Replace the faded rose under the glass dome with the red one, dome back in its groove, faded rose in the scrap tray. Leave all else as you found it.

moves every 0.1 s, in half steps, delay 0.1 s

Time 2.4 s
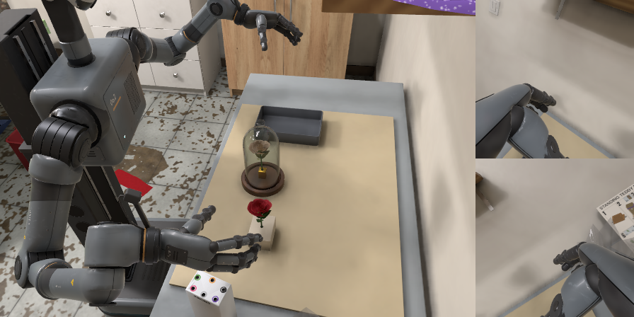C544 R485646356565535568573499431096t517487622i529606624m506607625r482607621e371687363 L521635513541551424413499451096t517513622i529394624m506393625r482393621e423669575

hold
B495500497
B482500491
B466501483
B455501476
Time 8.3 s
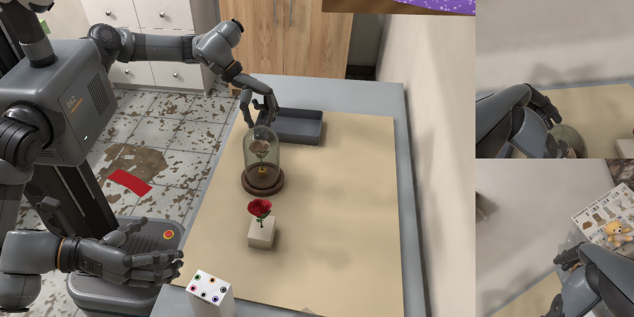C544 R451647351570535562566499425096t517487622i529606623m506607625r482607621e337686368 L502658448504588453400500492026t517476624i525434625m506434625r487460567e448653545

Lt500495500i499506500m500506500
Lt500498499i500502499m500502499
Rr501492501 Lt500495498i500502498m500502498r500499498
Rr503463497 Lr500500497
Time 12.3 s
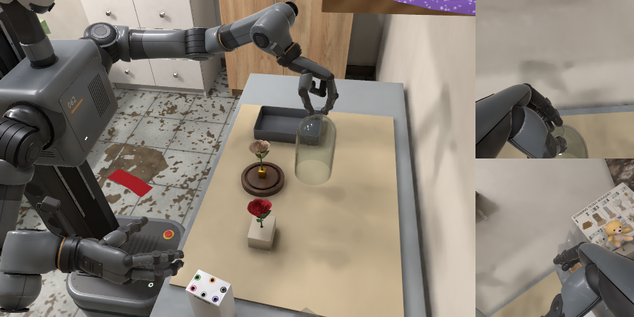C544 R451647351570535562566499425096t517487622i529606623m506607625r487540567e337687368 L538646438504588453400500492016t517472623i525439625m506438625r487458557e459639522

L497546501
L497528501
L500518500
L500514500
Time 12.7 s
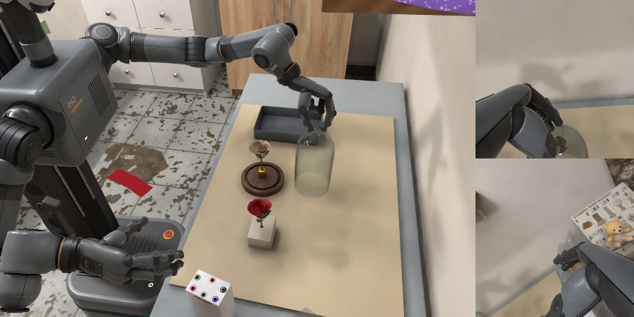C544 R451647351570535562566499425096t517487622i529606623m506607625r487540567e337686368 L538657438504588453400500492016t517472623i525439625m506438625r487458557e457645524

L499512502
L497508501
hold
hold
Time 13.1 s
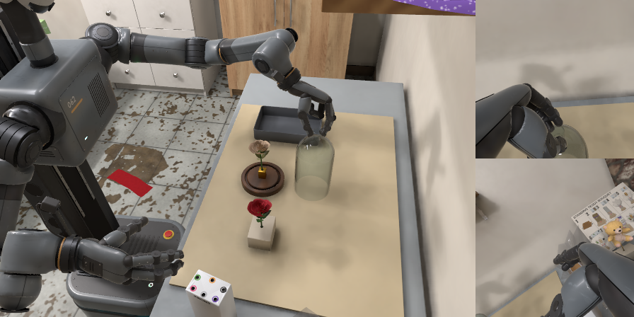C544 R451647351570535562566499425096t517487622i529606623m506607625r487540567e337686368 L538661438504588453400500492016t517472623i525439625m506438625r487458557e457646524

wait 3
L499496502
hold
L499496502
hold
hold
R504504506t500505501i500496501m500495500 L498500499t502486497i499507498m500508497
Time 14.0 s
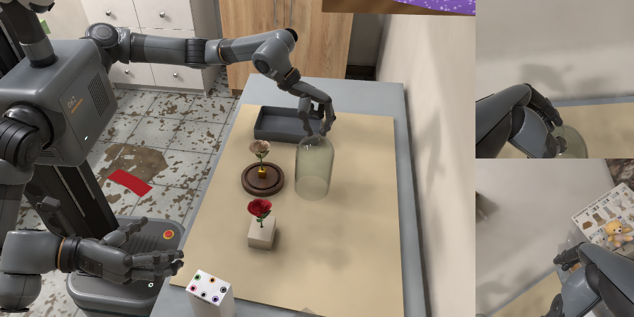C544 R451647351570535562566499425096t517487622i529606624m506607625r487540567e337686368 L538660439504588453400500492016t517472623i525439625m506438625r487458557e457646524

R510510512499500502500t500510502i499490501m500489500 Lt500499500i500501500m500501500
R518518518496500503500t500513502i499489501m500488500 Lt500501500i500499500m500499500
R524524523496500504500t500512501i499488500m500488500 Lt500501500i500498500m500498500
R530530529496500504500i499489500m500488500 Lt500501500i500498500m500498500
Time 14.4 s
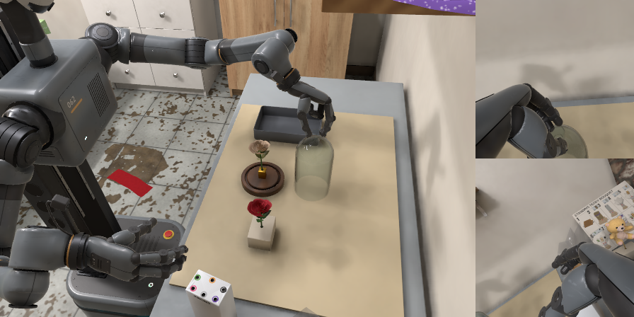C544 R454650354570537561566499425079t517499624i528593625m506594625r487540567e338687368 L538661438504588453400500492021t517474624i525438625m506436625r487458557e457646524

R537534534495498506500i499489500m500488500 L501496503t500501500i500497500m500497500
R539538538495498506500i499488500m500488500 L501484507t500506499i501491499m500492499r500501503
R541540539495500506500t500502498i499489500m500488500 L499472511r500501505
R540540540495500506500t500508499i499489500m500489500 L490466520t500503500i501494500r500500506
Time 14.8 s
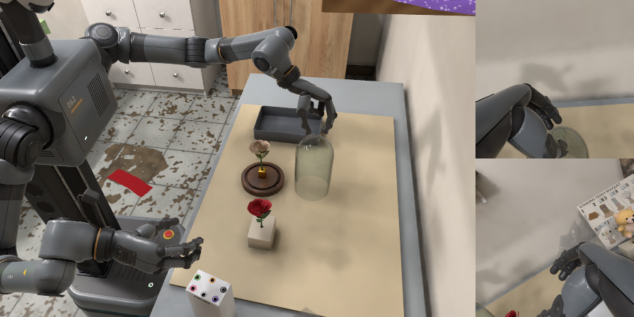C544 R462658361567542561567499426061t517503624i527581625m506581625r487540567e340687367 L538658439504588453400500492029t516477623i525432625m506431625r487459558e457646525

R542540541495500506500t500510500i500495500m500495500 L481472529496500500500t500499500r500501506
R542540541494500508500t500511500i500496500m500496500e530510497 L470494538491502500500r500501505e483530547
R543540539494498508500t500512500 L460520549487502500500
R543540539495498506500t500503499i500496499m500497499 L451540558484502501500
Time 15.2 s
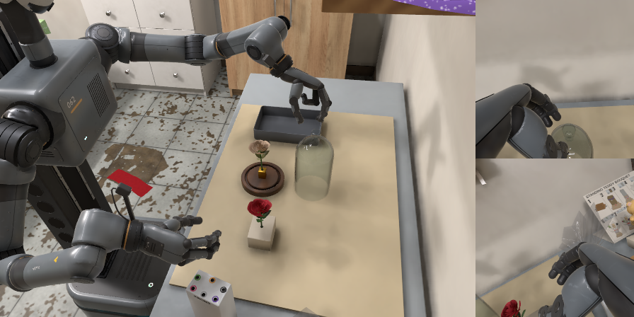C544 R471667370565548559567499426042t517514624i526573625m506573625r487540567e345689367 L533655446505586449400501492034t517478623i526428625m506428624r487460565e455647531

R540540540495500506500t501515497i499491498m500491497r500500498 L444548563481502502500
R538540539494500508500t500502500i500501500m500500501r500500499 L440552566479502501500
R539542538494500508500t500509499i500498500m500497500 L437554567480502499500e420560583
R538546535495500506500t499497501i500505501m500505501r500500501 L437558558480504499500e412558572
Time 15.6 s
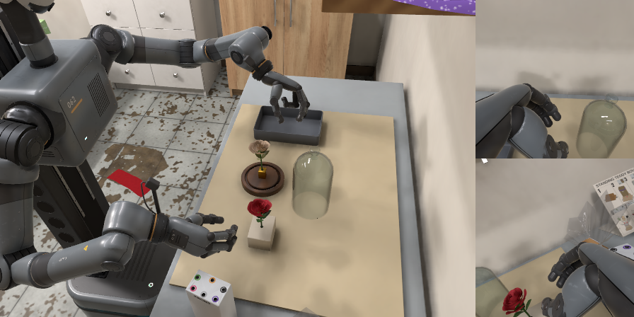C544 R480676378562554557568500427028t517524623i525568624m506568624r487540566e352690366 L521664459505578438400500493033t517478623i526428625m506428624r487460566e444659549

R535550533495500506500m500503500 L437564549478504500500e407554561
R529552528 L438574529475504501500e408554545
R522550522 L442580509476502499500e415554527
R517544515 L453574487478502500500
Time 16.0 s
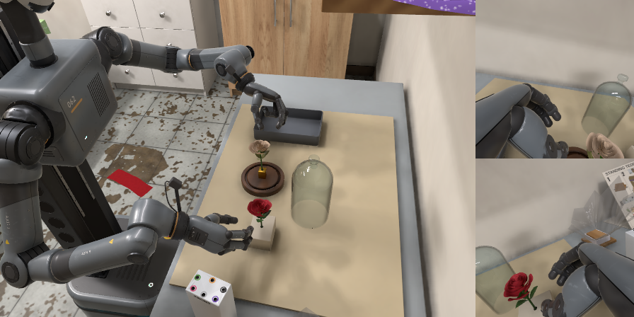C544 R487687385560557556568500427032t517522623i526571625m506571624r487540567e358693369 L508679467504567426400500495033t517478623i526428625m506428624r487460566e424671562

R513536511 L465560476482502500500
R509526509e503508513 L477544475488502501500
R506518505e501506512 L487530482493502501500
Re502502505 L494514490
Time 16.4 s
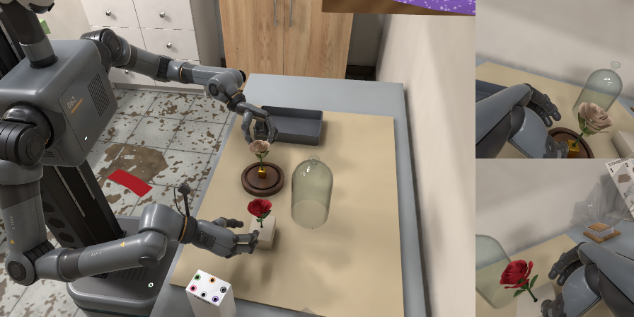C544 R489694387560557556568500427033t517522623i526572625m506572624r487540567e359695372 L501690462503558419400500496033t517478623i526428625m506428624r487460566e414680563

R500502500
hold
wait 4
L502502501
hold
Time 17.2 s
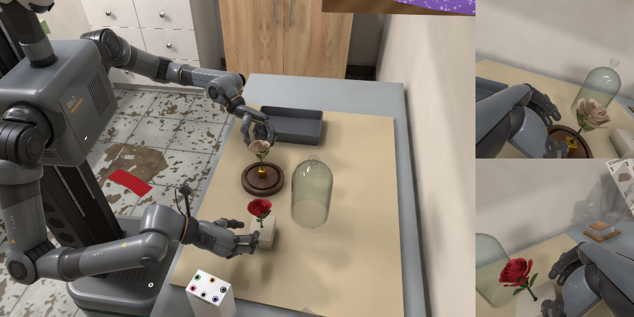C544 R489694387560557556568500427033t517522623i526572625m506572624r487540567e359695372 L500691462503557418400500496033t517478623i526428625m506428624r487460566e413680562

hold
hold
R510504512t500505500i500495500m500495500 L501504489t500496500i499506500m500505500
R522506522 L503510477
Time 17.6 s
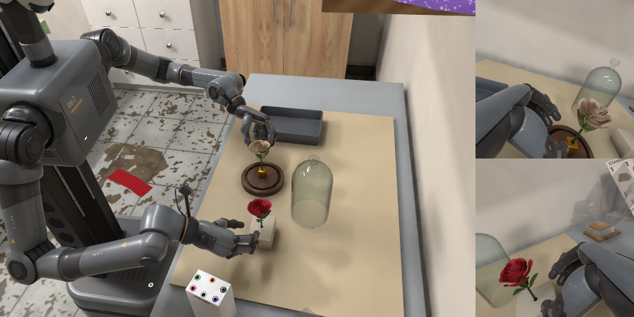C544 R490694388560557556568500427033t517522623i526571625m506571624r487540567e359695372 L501691462503557418400500496033t517478623i526428625m506428624r487460566e413680562

R530508529i500495500 L505512467i499506499
R530508529t500503500i500495500m500495500 L505512462t500497500i499506499m500505500
R528506525t500503500i500495500 L504510462t500497500i500505500
R521504520i500495500m500495500 L502506465t500497500m500505500
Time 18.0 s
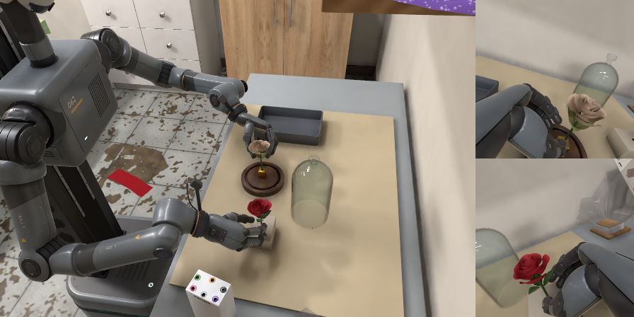C544 R496696394560557556568500427021t517527623i525565625m506565624r487540567e364696375 L502694454503557418400499497021t517473623i525437624m506435624r487460566e416683558

R512500513t500503500i500495500m500495500 L502504470t500497500i500504500m500505500
Rt500503500i500495500m500495500 L500504478t500497500i500505500m500505500
Rt500504500i499495500m500495500 L500500487t500496500i500505500m500505500
Rt500504500i499494500m500495500 Lt500496500i500505500m500505500
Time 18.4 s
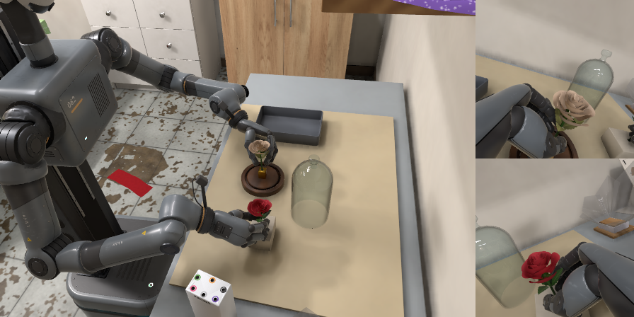C544 R498696396560557556568500427011t517531623i525559625m506559625r487540567e367697376 L502695449503557418400500496013t517470623i525442625m506440624r487460566e418684553

Rt500504500i499494500m500495500 Lt500496500i500505500m500505500
Rt500504500i500500499m500495500 Lt500496500i500505500m500505500
Rt500504500i500501499m500496500 Lt500496500m500505500
Rt500504500 Lt500496500
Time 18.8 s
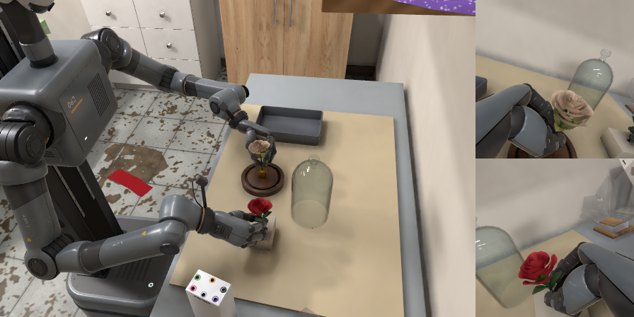C544 R498697396560557556568500427002t517536623i524555625m506553625r487540567e367697376 L502695448503557418400500496002t517465623i524447625m506446625r487460566e418685552

Rt500504500m500500499 Lt500499500m500501500
Rt500502500i500499500m500497499 Lt501493498i500504499m500504498r500500499
Rt501506498i500497499m500495498r500500498 Lt502487495i499507497m500507496r500500497
Ri500496499m500494498r500500497 Lt502483493i499509496m500509494
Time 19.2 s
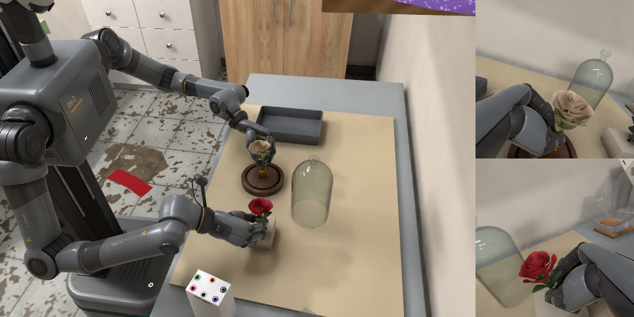C544 R498696396560557556568500427000t517538624i524556624m506553625r487540567e367697376 L502695448503557418400500496000t517464623i524449625m506447625r487460566e418685552

Rt501508497i500495499m500494497 Lm500509495r500500497
Rt501509497m500494497r500500497 Lt501489497i500505499m500507497r500500497
R500496500500498500500t501511496m500494497r500500497 L497496501i500504499e496506496
R500482500500494500500i500496498m500493497e507496495 L499484502r500500497
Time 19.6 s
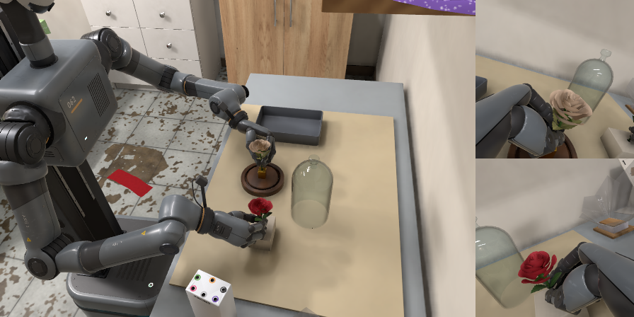C544 R498696396560557556568500427000t517538623i524554624m506552625r487540563e367697376 L502695448503557418400500496000t517463623i524451624m506448624r487460562e418685552

R502464501500490500500t501512496i500495498r500500497 L500468500r500500497
R502452501500488500500 L500456500
R503448499500486500500r500501497 L499456502t501485495m500504498r500499498
R502444501500486500500 L500458509i500502499
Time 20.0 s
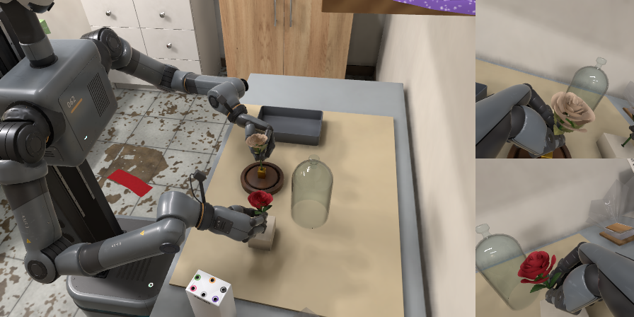C544 R498689396555558560574500432000t516539623i524554624m506551625r487540560e370695373 L502688448503557418400500496000t517465624i523453624m506450624r487460559e419684552

R501446507500486500500e526484479 L499466520r500499499
R503462526500486500500t502512496r500501499 L498482539r500499499
R504482549502486501500 L499496560
R507496575500484500500 L498502571e463490542
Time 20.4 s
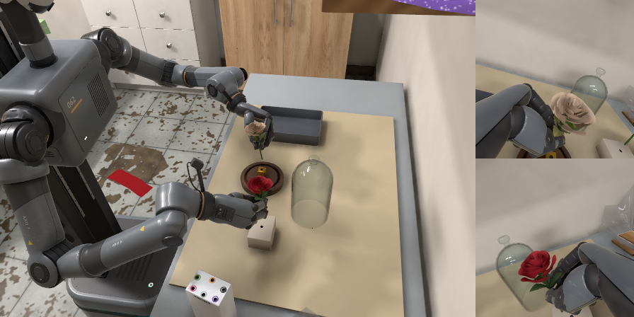C544 R498679401548558566581500441000t517539623i524554624m506551625r487542557e376691368 L502682456503557418400500496000t516465624i523453624m506449624r487458557e418680558

R509500594501480498500 L497504572
R509502603501478498500e537508525 L498504571r500499499
R510504606500478500500r500501499e539508529 L499504569i500501499
R510506606500480500500e541504530 L499504555
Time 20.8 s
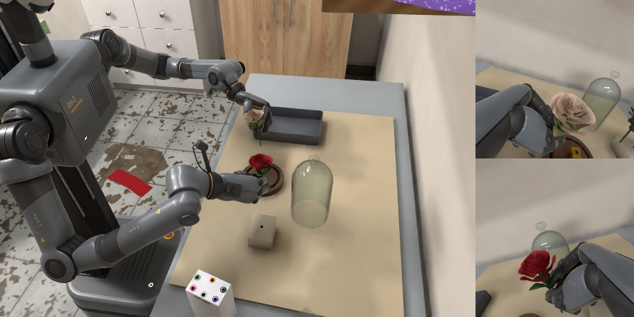C544 R500680420539557572588500453000t517539623i524554624m506551625r487542557e382692371 L501683470503557418400500496000t516465624i523453624m506449624r486457556e412678565

R508506600500480500500e539500529 L500502540
R508510587500482500500e534500526 L499502520
R506512572500484500500t502513495i500494497m500493496e527500522
R503514553500488500500i500495498e518502518
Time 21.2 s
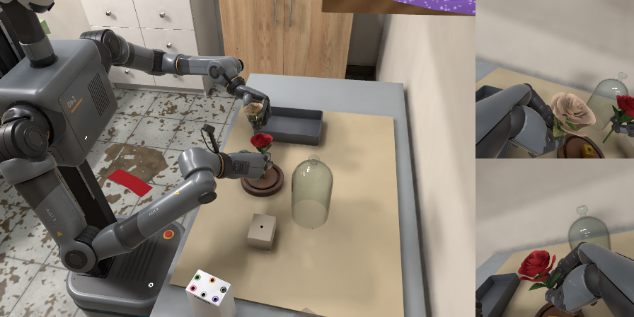C544 R501681441528558577594500466000t517539623i524554624m506551625r486543556e390693377 L501683477503557418400500496000t516465624i523453624m506449624r486457556e407676569

R503512535500492500500t501512496m500494497
R502506519
Rt501511496
hold
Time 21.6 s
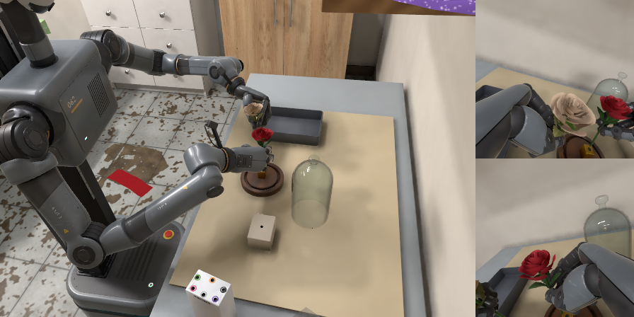C544 R501683448524558578596500471000t517539623i524555624m506551625r486543556e393693380 L501683477503557418400500497000t516465624i523453624m506449624r486457556e407676569

hold
R499500497501500498500
R496504494502500496500
R495508493503500495500
R496508494504500493500
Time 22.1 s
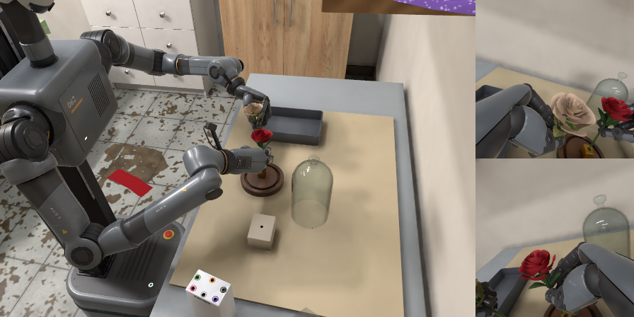C544 R501684447525557579596498470000t517539623i524555624m506551625r486543556e392693380 L501683477503557418400500497000t516465624i523453624m506449624r486457556e407676569

R496508494504500493500
R496508494504500493500
R496508494503500495500
R497510496
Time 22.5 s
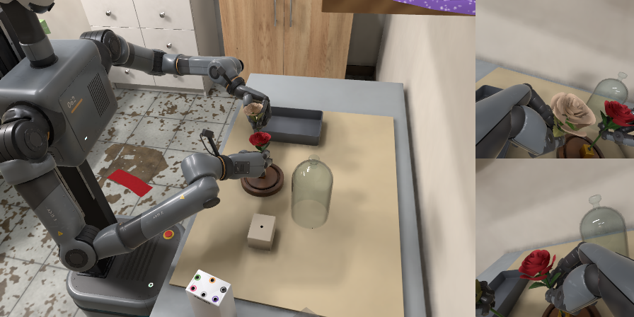C544 R500686446528553580595494470000t517539623i524555624m506551625r486543556e388695379 L501683477503557418400500497000t516465624i523453624m506449624r486457556e407676569

R500510500
R500510500
R500510500
R500510500
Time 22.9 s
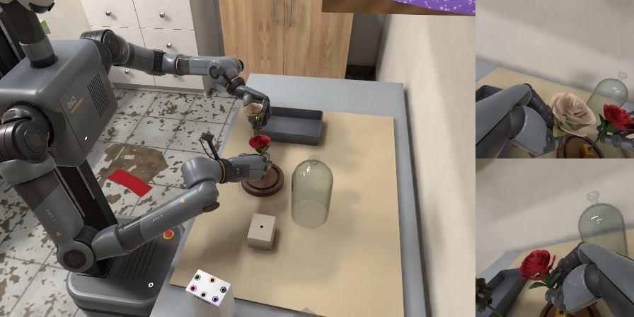C544 R500688445528553580595494470000t517539623i524555624m506551625r486543556e387695379 L501683477503557418400500497000t516465624i523453624m506449624r486457556e407676569

R500510500
R500510500
R500510500
R498510499 Lt502484494i500500499m500504498
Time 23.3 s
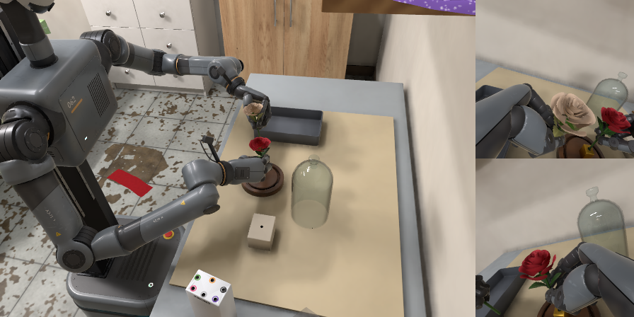C544 R500690445528553580595494470000t517539623i524555624m506551625r486543556e386695379 L501683477503557418400500497000t516465624i523453624m506449624r486457556e407676569

R498512499
R500512500
R500510500e495504506
R500508500
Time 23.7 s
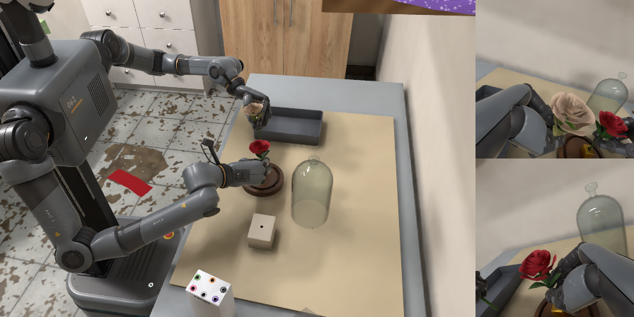C544 R500692445528553580595494470000t517539623i524555624m506551625r486543556e385695379 L501683477503557418400500497000t517464623i524452624m506448624r486457556e407676569

R500506500
hold
hold
R500504500t500506498i500497499m500497498 L504500506505498503500
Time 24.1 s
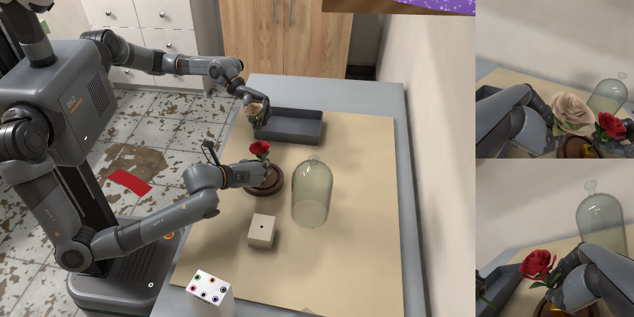C544 R500693445528553580595494470000t517539623i524555624m506551625r486543556e385696380 L501683477503557418400500497000t517464623i524452624m506448624r486457556e407676569

Rt500499500i500499500m500499500 L510500512511496505500
Ri500501500m500501500 L517500520519494507500
R500504500t500498500i500502500m500502500 L521500526524492510500
Rt500498500i500503500m500503500 L524500532527490513500m500506497
